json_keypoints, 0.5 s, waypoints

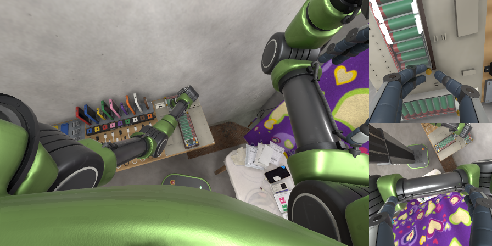R 272 -207 1622, 0 0 -100, 100 0 0, 126, tips 0 -75 146, 12 74 147, -12 74 147. L 550 134 911, 0 1 -100, -13 99 1, 15, tips 0 17 145, 12 -16 146, -12 -16 146. Base. Head 10 66. Camera 94 9 1814, 40 7 -91, 17 -99 0
{"right": {"points": [271.8, -207.1, 1742.0, 198.5, -207.1, 1622.1, 344.6, -207.1, 1621.9], "thumb": [0.0, -74.9, 145.6], "index": [11.5, 73.7, 146.7], "middle": [-11.5, 73.7, 146.7]}, "left": {"points": [549.8, 132.5, 1031.4, 547.6, 151.6, 911.7, 552.3, 116.6, 911.2], "thumb": [0.0, 16.5, 145.2], "index": [11.5, -16.1, 146.4], "middle": [-11.5, -15.8, 146.5]}, "base": [0.0, 0.0, 0.000], "head": [0.170, 1.149]}

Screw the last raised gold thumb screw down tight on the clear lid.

{"right": {"points": [271.6, -207.0, 1742.0, 198.4, -206.9, 1622.1, 344.5, -206.9, 1622.0], "index": [11.5, 73.6, 146.8], "middle": [-11.5, 73.6, 146.8]}, "left": {"points": [547.4, 129.9, 1031.3, 528.1, 133.9, 911.6, 562.9, 126.5, 911.0], "thumb": [0.0, 17.0, 145.9], "index": [11.5, -16.2, 146.5], "middle": [-11.5, -16.1, 146.4]}, "base": [-0.1, 0.0, 0.000], "head": [0.168, 1.147]}
